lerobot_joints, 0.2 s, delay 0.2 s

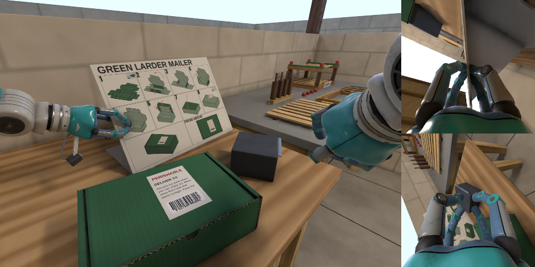R joints 14 -6 -24 126 152 95 69, 464 -159 931, 76 -12 -64, -34 77 -54, 25, tips 0 -19 123, 19 0 123, 0 19 123, -19 0 123. L joints 73 61 -111 79 65 26 8, 610 270 875, 65 -66 -37, -4 47 -88, 1, tips 0 6 122, 10 0 122, 0 -9 122, -7 0 123. Torso joints 450. Base. Head 7 25. Camera 168 12 1076, 90 12 -42, 13 -99 0
{"right_j1.pos": 13.6, "right_j2.pos": -5.9, "right_j3.pos": -23.8, "right_j4.pos": 125.9, "right_j5.pos": 152.2, "right_j6.pos": 94.7, "right_j7.pos": 68.6, "right_grip.pos": 20, "right_thumb_x.pos": 0.0, "right_thumb_y.pos": -19.2, "right_thumb_z.pos": 122.9, "right_index_x.pos": 19.2, "right_index_y.pos": 0.0, "right_index_z.pos": 123.4, "right_middle_x.pos": 0.0, "right_middle_y.pos": 18.8, "right_middle_z.pos": 123.5, "right_ring_x.pos": -18.9, "right_ring_y.pos": 0.0, "right_ring_z.pos": 123.3, "left_j1.pos": 72.9, "left_j2.pos": 60.5, "left_j3.pos": -110.8, "left_j4.pos": 79.2, "left_j5.pos": 65.4, "left_j6.pos": 26.3, "left_j7.pos": 7.8, "left_grip.pos": 1, "left_thumb_x.pos": 0.0, "left_thumb_y.pos": 5.9, "left_thumb_z.pos": 122.5, "left_index_x.pos": 10.1, "left_index_y.pos": 0.0, "left_index_z.pos": 122.0, "left_middle_x.pos": 0.0, "left_middle_y.pos": -9.0, "left_middle_z.pos": 122.0, "left_ring_x.pos": -6.8, "left_ring_y.pos": 0.0, "left_ring_z.pos": 123.1, "t1.pos": 450.4, "forward.pos": 0.0, "left.pos": 0.0, "turn_left.pos": 0.0, "pan.pos": 7.3, "tilt.pos": 25.0}

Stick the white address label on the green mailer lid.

{"right_j1.pos": 13.7, "right_j2.pos": -5.9, "right_j3.pos": -23.7, "right_j4.pos": 125.9, "right_j5.pos": 152.2, "right_j6.pos": 94.7, "right_j7.pos": 68.6, "right_grip.pos": 20, "right_thumb_x.pos": 0.0, "right_thumb_y.pos": -19.5, "right_thumb_z.pos": 122.6, "right_index_x.pos": 19.7, "right_index_y.pos": 0.0, "right_index_z.pos": 123.5, "right_middle_x.pos": 0.0, "right_middle_y.pos": 18.7, "right_middle_z.pos": 123.5, "right_ring_x.pos": -18.1, "right_ring_y.pos": 0.0, "right_ring_z.pos": 122.5, "left_j1.pos": 75.6, "left_j2.pos": 58.6, "left_j3.pos": -115.9, "left_j4.pos": 75.5, "left_j5.pos": 59.0, "left_j6.pos": 31.9, "left_j7.pos": 15.0, "left_grip.pos": 0, "left_thumb_x.pos": -1.0, "left_thumb_y.pos": -20.4, "left_thumb_z.pos": 100.2, "left_index_x.pos": -21.8, "left_index_y.pos": 0.0, "left_index_z.pos": 95.0, "left_middle_x.pos": -3.0, "left_middle_y.pos": 20.8, "left_middle_z.pos": 97.1, "left_ring_x.pos": 24.9, "left_ring_y.pos": 0.0, "left_ring_z.pos": 95.3, "t1.pos": 450.3, "forward.pos": 0.0, "left.pos": 0.0, "turn_left.pos": 0.0, "pan.pos": 7.3, "tilt.pos": 25.2}
